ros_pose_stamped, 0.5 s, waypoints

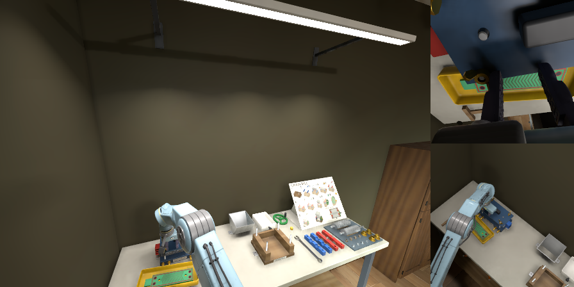R 690 216 95, -1 0 -100, 0 -100 0, 38. Base. Camera 30 159 773, 94 -27 -21, -28 -96 0
pose: {position: {x: 0.6897, y: 0.2156, z: 0.0946}, orientation: {x: 1.000, y: 0.001, z: -0.003, w: 0.002}}
gripper: {position: 0.0377}
base: {forward: 0.0000, left: 0.0000, turn_left: 0.000}

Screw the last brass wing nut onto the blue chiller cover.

pose: {position: {x: 0.6921, y: 0.2471, z: 0.0949}, orientation: {x: 1.000, y: 0.009, z: -0.003, w: 0.002}}
base: {forward: -0.0006, left: -0.0001, turn_left: 0.000}
